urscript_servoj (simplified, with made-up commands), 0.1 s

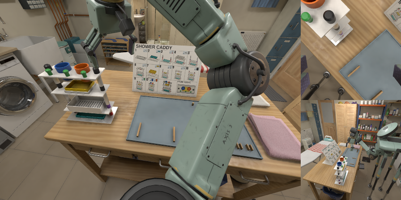R joints 33 114 -44 99 117 -112 36, 585 179 341, 20 22 -96, 74 -67 0, 117. Torso joints 607. Base. Head 8 42. Camera 239 12 493, 73 10 -68, 14 -99 0
servoj([0.5810, 1.9964, -0.7647, 1.7278, 2.0361, -1.9602, 0.6220])
rq_move(7)
set_torso([0.607])
set_base([0.000, 0.000, 0.0000])
set_head([0.1409, 0.7411])

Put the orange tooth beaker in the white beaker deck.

servoj([0.6770, 2.0090, -0.7603, 1.7540, 2.0984, -1.9441, 0.5810])
rq_move(0)
set_base([0.000, 0.000, -0.0002])
set_head([0.1420, 0.7405])
